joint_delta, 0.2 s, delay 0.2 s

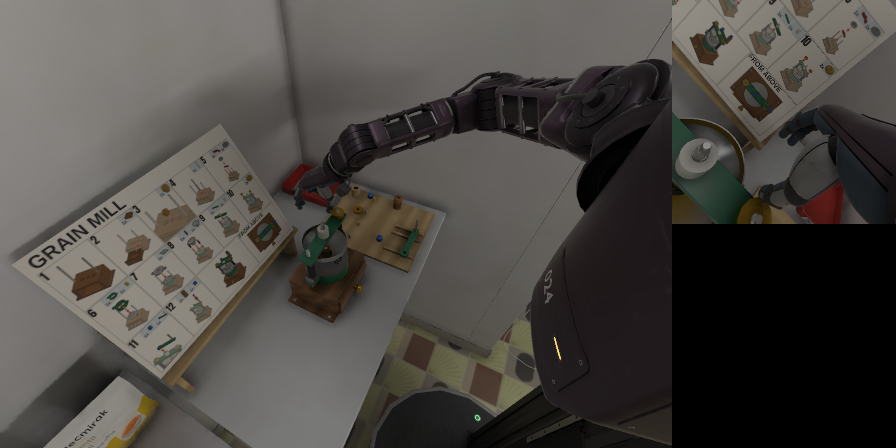R joints 26 65 -44 106 38 -53 45, 481 -310 211, 0 0 -100, 100 -4 0, 56, tips 11 9 104, 20 77 105, 5 77 105, -9 34 55, -18 33 50. Torso joints 851. Base. Camera 262 182 742, 22 -63 -74, -96 -29 -4

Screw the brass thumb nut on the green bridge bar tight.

R510496500496507493492510t499490500i500501500m500501500r500500499l500500500 B500500500
